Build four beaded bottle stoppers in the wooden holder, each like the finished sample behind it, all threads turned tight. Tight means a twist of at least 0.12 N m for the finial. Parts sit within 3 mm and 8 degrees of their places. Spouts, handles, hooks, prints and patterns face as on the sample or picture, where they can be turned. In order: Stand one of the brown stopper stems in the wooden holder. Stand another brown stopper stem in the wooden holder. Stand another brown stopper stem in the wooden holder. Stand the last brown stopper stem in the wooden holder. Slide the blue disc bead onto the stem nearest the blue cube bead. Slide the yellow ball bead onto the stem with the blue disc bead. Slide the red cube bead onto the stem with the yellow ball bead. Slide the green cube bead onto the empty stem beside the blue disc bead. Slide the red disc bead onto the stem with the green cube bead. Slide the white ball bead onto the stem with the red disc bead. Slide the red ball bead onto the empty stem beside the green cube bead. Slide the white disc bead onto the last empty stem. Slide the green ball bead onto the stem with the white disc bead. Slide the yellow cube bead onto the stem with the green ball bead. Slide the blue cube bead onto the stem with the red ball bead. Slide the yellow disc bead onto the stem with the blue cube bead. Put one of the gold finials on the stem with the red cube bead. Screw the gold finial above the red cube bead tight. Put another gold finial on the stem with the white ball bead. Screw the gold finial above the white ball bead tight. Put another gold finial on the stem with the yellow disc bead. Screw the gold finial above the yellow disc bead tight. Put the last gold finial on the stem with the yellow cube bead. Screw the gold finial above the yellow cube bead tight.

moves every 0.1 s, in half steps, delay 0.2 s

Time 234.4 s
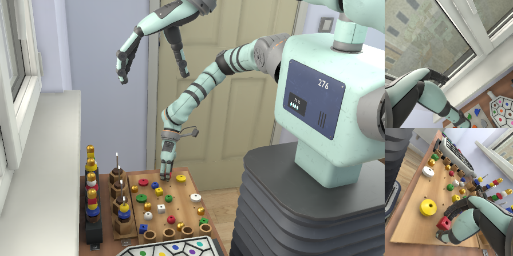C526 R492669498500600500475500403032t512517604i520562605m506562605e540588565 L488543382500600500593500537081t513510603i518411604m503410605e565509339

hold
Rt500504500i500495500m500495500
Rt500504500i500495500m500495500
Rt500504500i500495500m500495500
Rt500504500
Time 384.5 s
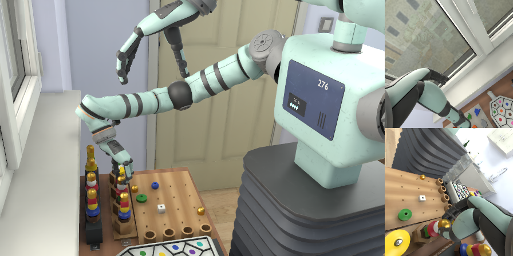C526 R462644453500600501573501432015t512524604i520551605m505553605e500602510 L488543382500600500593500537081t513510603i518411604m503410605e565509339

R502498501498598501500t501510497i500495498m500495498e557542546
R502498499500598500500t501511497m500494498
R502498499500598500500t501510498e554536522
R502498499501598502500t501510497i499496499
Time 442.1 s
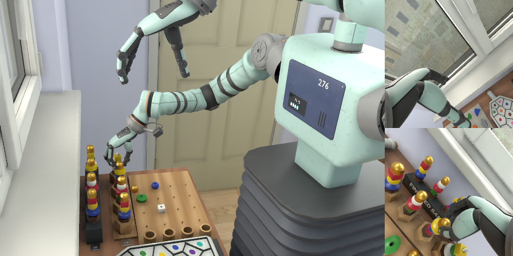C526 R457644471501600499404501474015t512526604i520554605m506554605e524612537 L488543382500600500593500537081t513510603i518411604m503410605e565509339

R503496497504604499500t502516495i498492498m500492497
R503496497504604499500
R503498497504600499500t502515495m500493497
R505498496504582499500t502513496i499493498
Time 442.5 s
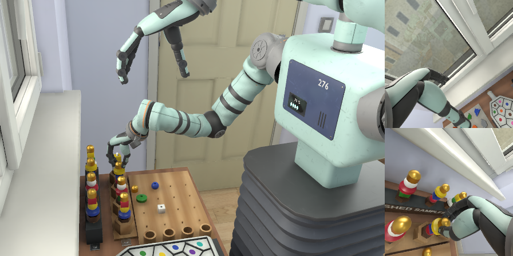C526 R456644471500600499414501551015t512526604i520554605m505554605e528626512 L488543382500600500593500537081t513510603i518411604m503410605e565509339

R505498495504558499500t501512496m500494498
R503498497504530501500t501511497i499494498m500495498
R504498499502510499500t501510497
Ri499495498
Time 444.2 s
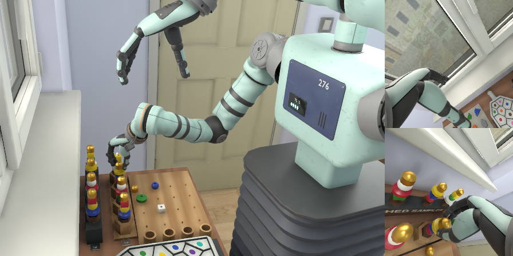C526 R457644471500600501411499546026t512520605i520559605m506559605e528626509 L488543381500600500593500537081t513510603i518411604m503410605e565509339

R502494501498392499500
R500494500498392499500
R500494500496392499500
R499494502496392499500
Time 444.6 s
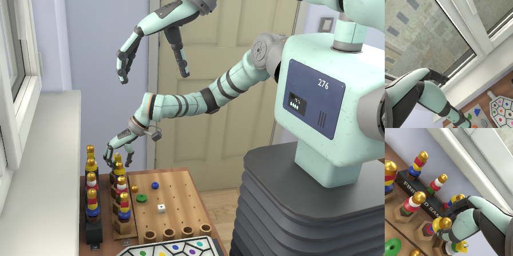C526 R457644471501600502406501466027t512520605i520559605m506559605e524612536 L488543382500600500593500537081t513510603i518411604m503410605e565509339

R499494502498394501500e462464498
R498492501498394501500
R498492499498394499500
R499494496498392499500
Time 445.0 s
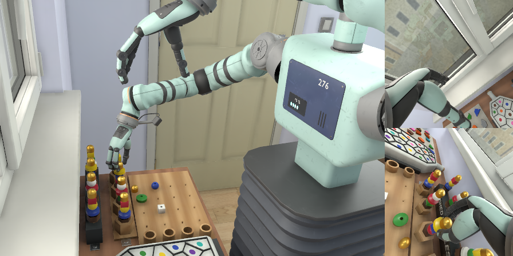C526 R457644472500600502470502405027t512520605i520559605m506559605e514599541 L488543382500600500593500537081t513510603i518411604m503410605e565509339

R501494496498392499500
R501494498500392500500
R501494498500398500500
R501494498502416499500
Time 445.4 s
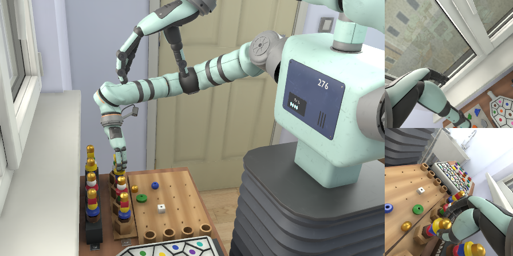C526 R457644471501600500540500408027t512520605i520559605m506559605e505596531 L488543382500600500593500537081t513510603i518411604m503410605e565509339

R501494498502438501500
R501494498502466501500
hold
R502496501
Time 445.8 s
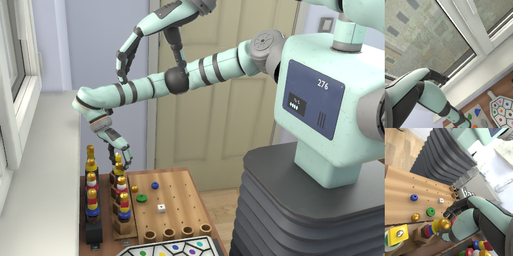C526 R457644471501600500587499451027t512520605i520559605m506559605e496592517 L488543382500600500593500537081t513510603i518411604m503410605e565509339

hold
Rt500503500i500498500m500497500
Rt500506500i500496500m500495500
Ri500496500
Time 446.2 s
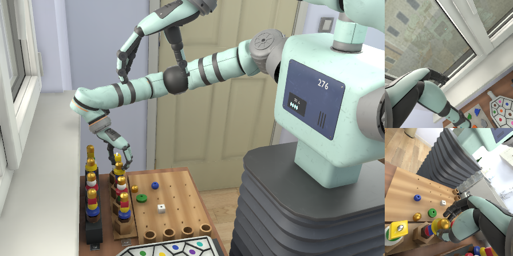C526 R457644471500600500589500455027t512520605i520559605m506559605e495591516 L488543382500600500593500537081t513510603i518411604m503410605e565509339

Rt500504500i500496500m500496500
Rt501505498m500498499
Rt501511497i499496499m499495498
R502498499500502500500t501514495i499494498m499494497
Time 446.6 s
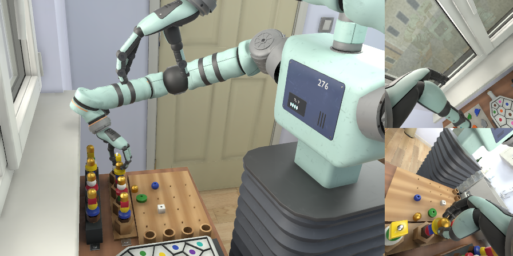C526 R456644471500600501589500455018t513524605i520555605m506555605e495591516 L488543382500600500593500537081t513510603i518411604m503410605e565509339

R502496499500514500500t501513496
R504496499500530500500t501513496i499493498m500493498
R504496501498548501500t502513496i499492498
R502496501498566501500t502514496e532524547
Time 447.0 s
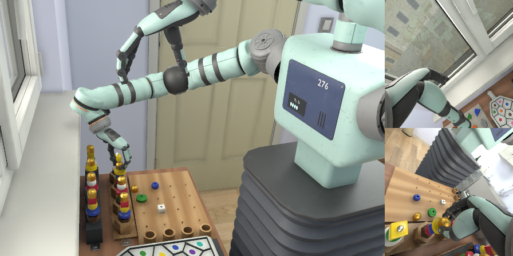C526 R456644471501600501587500451015t512527604i520555605m505554605e495591517 L488543382500600500593500537081t513510603i518411604m503410605e565509339

R502498501500584500500t502516495i498492498m500493497
R504498501500596500500t502517494i498491497
R504498501501602502500t502515495i498492497
R502498501501604502500t502514496
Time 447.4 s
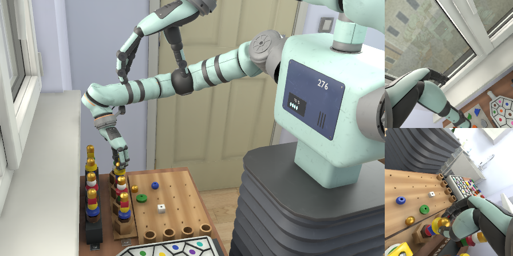C526 R456644471501600501545500411015t512527604i520554605m505553605e505597532 L488543382500600500593500537081t513510603i518411604m503410605e565509339

R504498499500602500500t502513496i499493498m500494498e552512550
R504498499498602501500
R504498499501604502500e537518521
R505498496501604502500
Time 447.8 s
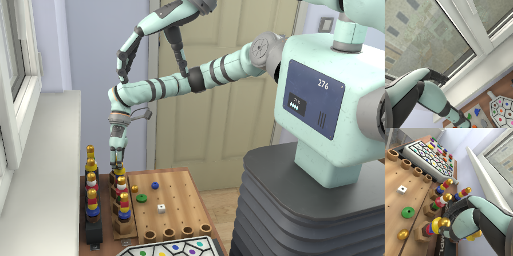C526 R457644471501600501478501402015t512526604i520554605m505553605e514598542 L488543382500600500593500537081t513510603i518411604m503410605e565509339

R503498497501604502500
R503498497500604500500t502513496i499494498e517560451
R501498498501604502500t502512496m499495498
R501498498502604501500
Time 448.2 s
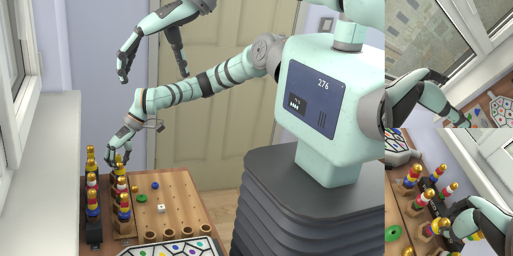C526 R457644471501600500411501455015t512526604i520554605m506553605e522608539 L488543382500600500593500537081t513510603i518411604m503410605e565509339

R501498498502604501500
R503498497502604501500t502513496i499493498m500494498
R503496497502606499500t503515495i499492498
R503496497504600499500t503516495m500493498
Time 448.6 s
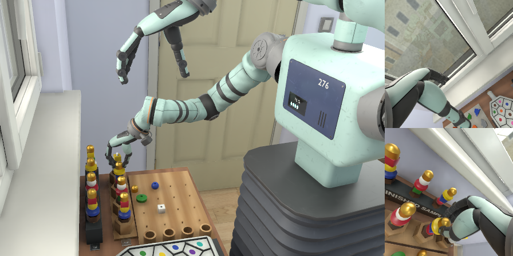C526 R457644471500600499405501533015t512526604i520554605m505553605e525623516 L488543382500600500593500537081t513510603i518411604m503410605e565509339

R505498496506582498500m500493497
R505498496504558499500t502515495
R503498497504530501500t502513496m500494498
Ri498493498
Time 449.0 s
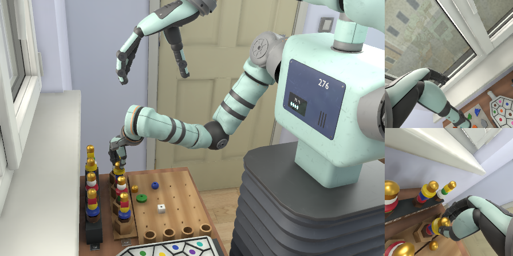C526 R457644471500600499443501582014t512527604i520554605m505553605e528627491 L488543381500600500593500537081t513510603i518411604m503410605e565509339

Rt502512496m500495498
R502498499500500500500
Rt501509498i499495499m500496499
Rt500503500i500498500m500499500
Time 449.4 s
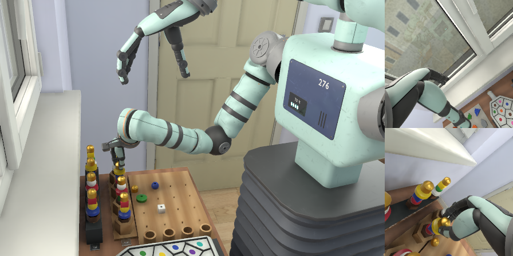C526 R457644471500600501454499589015t512527604i520554605m505553605e529626485 L488543382500600500593500537081t513510603i518411604m503410605e565509339

R502498499499498498500t500499500i500501500m500501500
R502498501499492498500i500501500m500501500
R502498501500484500500t500499500i500502500m500502500
R502498501500468500500t500498500i500502500m500503500e493506556
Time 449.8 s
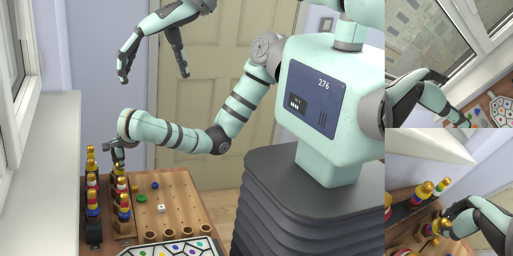C526 R457644470501600500453500588018t512525605i520555605m505554605e528626486 L488543381500600500593500537081t513510603i518411604m503410605e565509339

R502496501498448501500t500496500i500504500m500504500
R501496502498422501500i500503500
R501496502500402500500i500501500e472462660
R505498503499394498500t500498500
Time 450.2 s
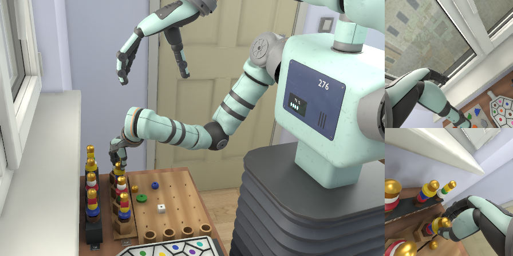C526 R457644471500600501434500575022t512523605i520558605m505557605e527627496 L488543381500600500593500537081t513510603i518411604m503410605e565509339

R505498503498392499500
R502496501498392499500
R502494499498392499500
R502494499498392499500
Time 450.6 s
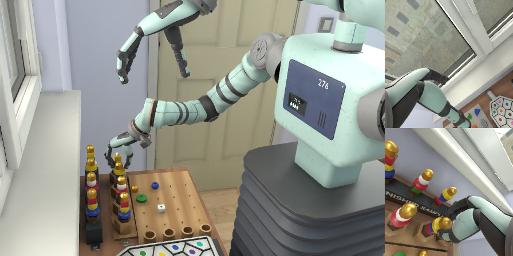C526 R457644471500600501400500507026t512520604i520559605m505559605e522616529 L488543382500600500593500537081t513510603i518411604m503410605e565509339

R501494502498392499500
R499494502498392499500e472446520
R498492501498392499500
R498494501498392501500
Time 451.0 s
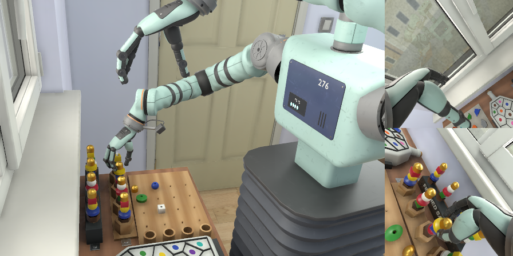C526 R457645471501600502427502432027t512520604i520559605m505559605e518600545 L488543382500600500593500537081t513510603i518411604m503410605e565509339

R499494498496392499500
R501494496498392499500
R501494496498394501500
R501494498500392500500
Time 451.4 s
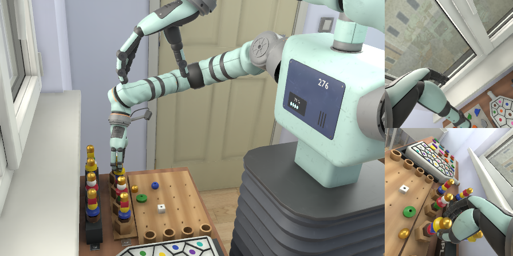C526 R457644472500600501510501401027t512520604i520559605m505559605e507594536 L488543382500600500593500537081t513510603i518411604m503410605e565509339

R501494498500396500500
R501492498502416499500
R501494498502440499500
R502496499502466499500
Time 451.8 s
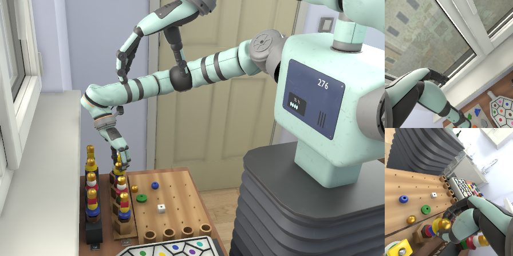C526 R457644471500600499572499431027t512520604i520559605m505559605e498592524 L488543382500600500593500537081t513510603i518411604m503410605e565509339

hold
R502496499501498502500
hold
hold
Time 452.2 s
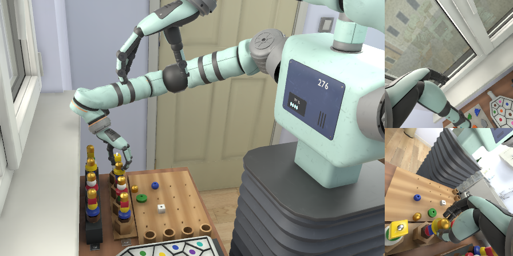C526 R456644471501600500589500455027t512520604i520559605m505559605e495590516 L488543382500600500593500537081t513510603i518411604m503410605e565509339

Rt501503500i500497500m500497500
Rt501505500i500495500m500495500
Ri500495500m500495500
Rt500502500i500499500m500499500
Rt500508498i500496499m500497499
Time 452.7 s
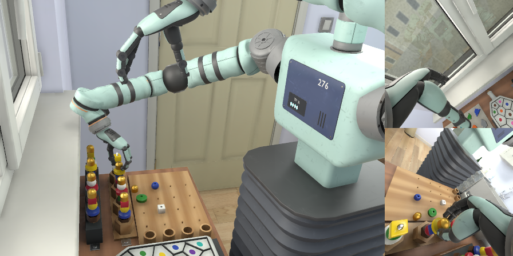C526 R456644471500600500589500455020t513523604i520556606m505556605e495590516 L488543382500600500593500537081t513510603i518411604m503410605e565509339

Rt501515495i499493497m500494497
R504496501500502500500t502519493i499490497m500491496
R504496501500516500500
R502496499500530500500t502514496m499493498
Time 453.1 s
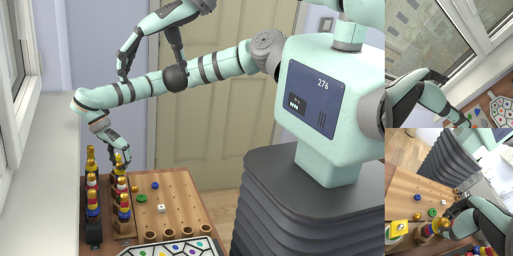C526 R456644471500600500589500455016t513526604i520554605m505554605e495590516 L488543382500600500593500537081t513510603i518411604m503410605e565509339

R502496499500548500500t501510497i498492498m499494498
R504496501500566500500
R504496501500582500500t502512496m500495498
R502496501500596500500t502513496e551522569
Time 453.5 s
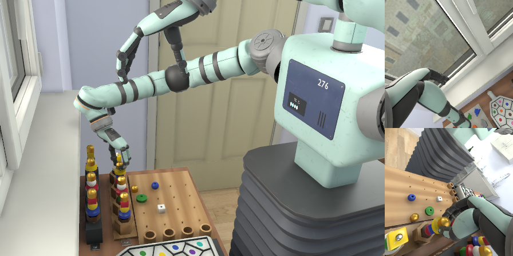C526 R456644471500600501572500431015t513526604i520554605m505553605e499592525 L488543382500600500593500537081t513510603i518411604m503410605e565509339

R502498501500602500500t502515495i499491497m500494497
R504498501499604502500t502516495
R504496499499604502500
R504496499500604500500i499491497m500494498e538502539
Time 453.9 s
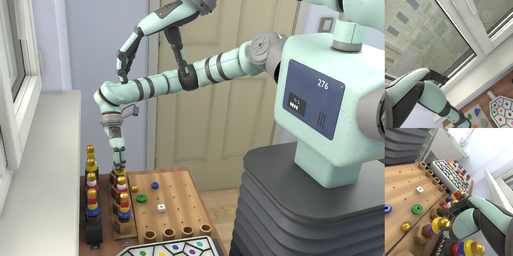C526 R457644471501600501518501402015t513526604i519554605m505553604e507594537 L488543382500600500593500537081t513510603i518411604m503410605e565509339

R503498497500604500500t502517494
R503498497499602502500e527532501
R505498496501604502500
R503498497501604502500t502515495
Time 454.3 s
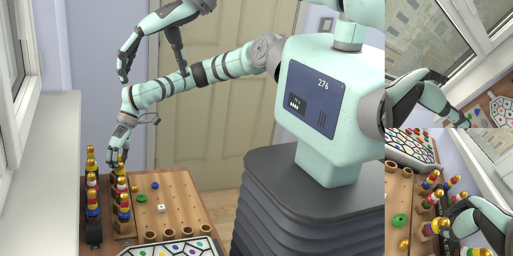C526 R457644471501600501442502418015t513526604i520554605m505553604e516595546 L488543382500600500593500537081t513510603i518411604m503410605e565509339

R501496498501606502500
R501496498502606501500
R501498498502606501500
R501496498502604501500e518578366
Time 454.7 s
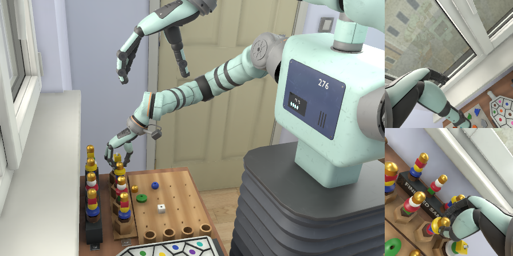C526 R457644471501600499401501483015t512526604i520554605m505553604e519607538 L488543382500600500593500537081t513510603i518411604m503410605e565509339

R501496498502604501500
R503496497504602501500t503514496i499492498m500495498
R505498496504582499500
R505498496504558499500
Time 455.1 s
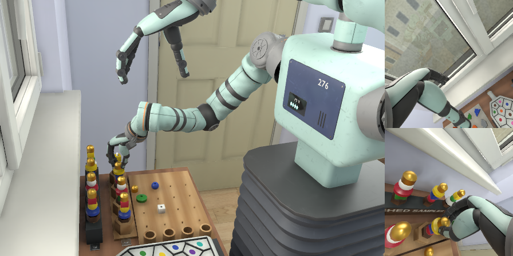C526 R456644471500600498419501559014t512526604i520554605m505553604e523623511 L488543382500600500593500537081t513510603i518411604m503410605e565509339

R506498498504532501500
Rt501512496
Rt501507498i498494498m500498499
hold
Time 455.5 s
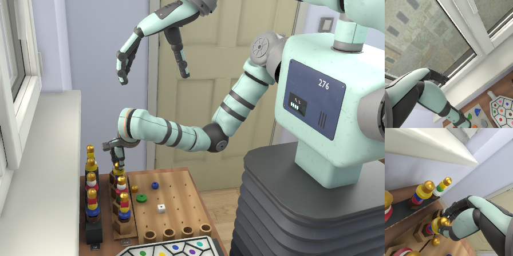C526 R457644471500600500455500589015t513526604i521554605m506553604e527626488 L488543381500600500593500537081t513510603i518411604m503410605e565509339

Rt501505499i499496499m500499500
Rt500502500i500499500m500499500
R502498499500498500500t500501500i501500500m500501500
R502498499500492500500t500499500i501501500
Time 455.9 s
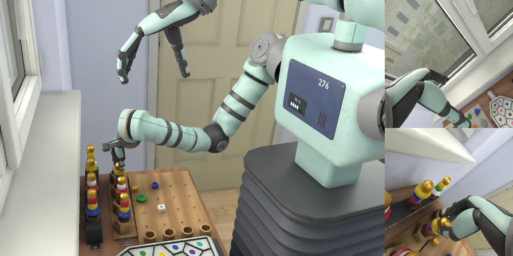C526 R457644471500600501454500589016t513525604i520554605m506553605e527626488 L488543382500600500593500537081t513510603i518411604m503410605e565509339

R502498501500484500500i500502500m500502500
R501496502498468501500t500498500i500503500m500503500
R499496502498448501500t500497500i500504500m500504500
R501496502500422500500t500497500i500503500e471476633
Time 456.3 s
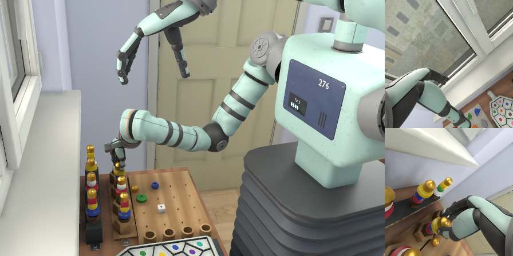C526 R457644470500600501446499584019t513524605i521556605m506555605e527626494 L488543381500600500593500537081t513510603i518411604m503410605e565509339

R503496503499402498500t500497500
R505498503499394498500
R503498503498392499500
R502496501498392499500m500501501
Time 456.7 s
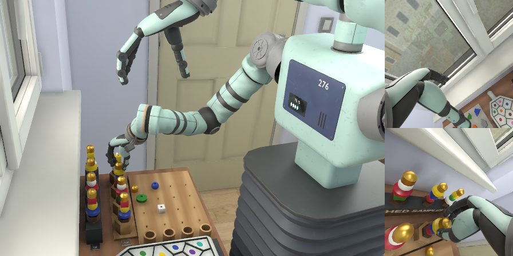C526 R457644471500600501407500537026t513521605i520559605m506558605e520617525 L488543382500600500593500537081t513510603i518411604m503410605e565509339

R502494499498392499500
R502494499498392499500
R501494502498392499500
R499494502498392499500
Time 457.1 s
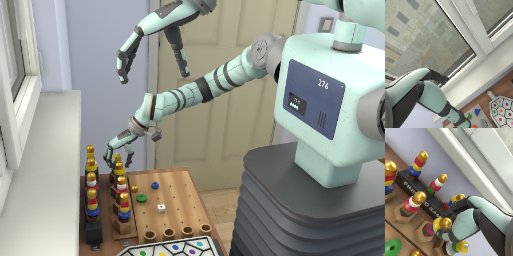C526 R457645471501600502410501457027t513520605i520560605m506559606e518600544 L488543382500600500593500537081t513510603i518411604m503410605e565509339

R496492501498394501500e468470490
R498492501498394501500e466496468
R499494498498392499500
R499494496498392499500
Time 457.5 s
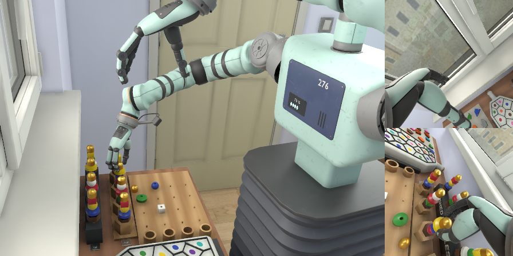C526 R457644472500600502470502405027t513520605i520560605m506559606e512592544 L488543382500600500593500537081t513510603i518411604m503410605e565509339

R501494496498392499500
R501496498500392500500
R501494498500396500500
R501494498502416499500
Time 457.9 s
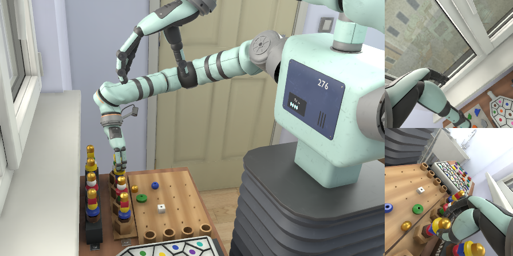C526 R457644471501600500540500408027t513520605i520560605m506559606e503592533 L488543382500600500593500537081t513510603i518411604m503410605e565509339

R502494499502440501500
R502494499502466501500
hold
hold
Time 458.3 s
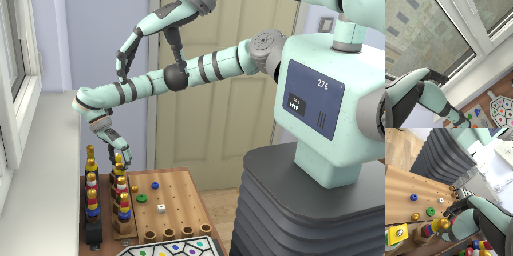C526 R456644471501600499587499450027t513520605i520560605m506559606e495589518 L488543382500600500593500537081t513510603i518411604m503410605e565509339

hold
Rt500503500i500497500m500496500
Rt500505500i500494500m500494500
Rt500505500m500494500
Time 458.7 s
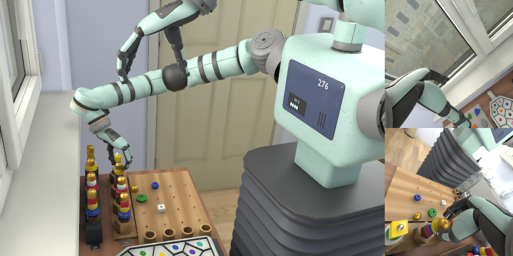C526 R456644471500600500589500455027t513520605i520560605m506559606e494589517 L488543382500600500593500537081t513510603i518411604m503410605e565509339

Rt500502499i499498499m500498499
Rt500509498i499496499m500496498
Rt501516495i499493498m499493497
R504498499500502500500t502520493i499491497m499491496
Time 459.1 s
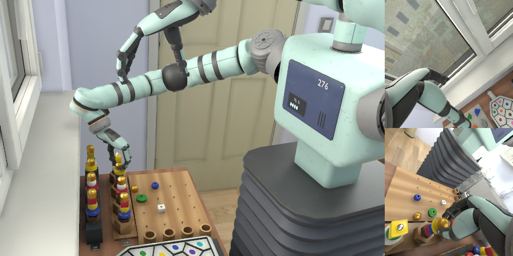C526 R456644471500600500589500455019t513523604i520555605m506554605e494589517 L488543382500600500593500537081t513510603i518411604m503410605e565509339

R504498499500514500500t501515495i499493498m499492497
R502496501500530500500t501512496i499494498
R502496501500550500500
R504498501501566502500
